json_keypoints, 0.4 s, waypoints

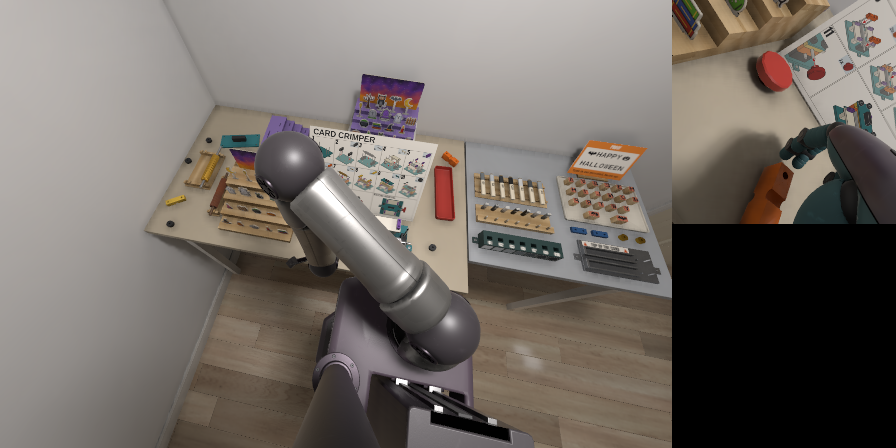R 298 243 34, 6 -20 -98, 96 29 0, 84, tips 15 -3 124, 23 96 125, 6 96 125, -10 40 66, -21 39 60. Base. Camera 1 168 880, 42 8 -90, 19 -98 0
{"arm": {"points": [290.8, 267.1, 151.0, 248.3, 228.0, 33.8, 347.3, 258.6, 33.5], "thumb": [15.2, -2.5, 124.1], "index": [23.3, 96.3, 125.4], "middle": [5.9, 96.0, 124.8], "ring": [-9.5, 39.7, 65.7], "little": [-21.1, 39.0, 59.6]}, "base": [0.0, 0.0, 0.000]}

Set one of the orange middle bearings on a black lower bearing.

{"arm": {"points": [290.7, 266.8, 142.4, 248.5, 227.9, 25.1, 347.1, 258.4, 24.9], "thumb": [15.4, -2.5, 124.2], "index": [23.3, 96.0, 124.6], "middle": [5.8, 96.2, 124.8], "ring": [-9.6, 39.7, 65.3], "little": [-20.9, 39.0, 59.8]}}
